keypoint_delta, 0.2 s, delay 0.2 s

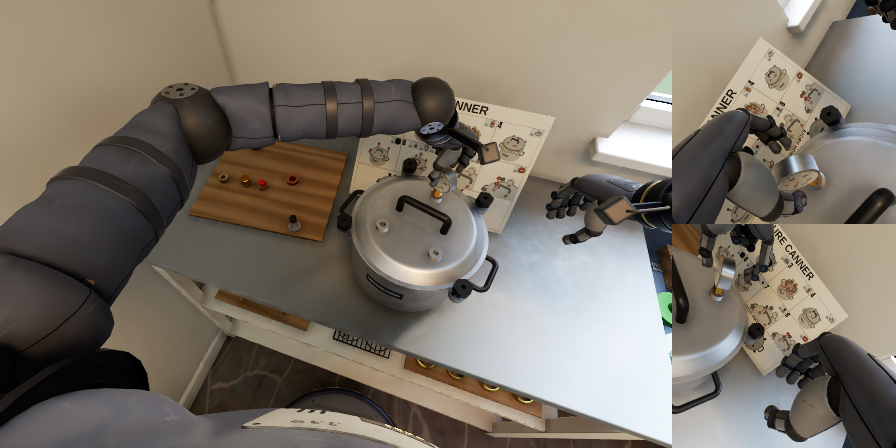R 380 451 293, 0 100 0, -7 0 100, 34, tips 16 22 124, 21 71 125, 4 72 125, -13 72 121, -28 74 109. L 218 476 434, 0 100 0, -78 0 -63, 52, tips 15 -13 124, 24 -80 126, 6 -80 125, -10 -40 66, -21 -39 60. Base. Head 12 57. Camera 728, 0 84 55, 100 0 0

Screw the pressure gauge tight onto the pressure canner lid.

R500500500500500496500500504t500500500i500501500l500500500 L498498516504499500494500498t500500500i500500500m500500500r500500500l500500500 B500500500
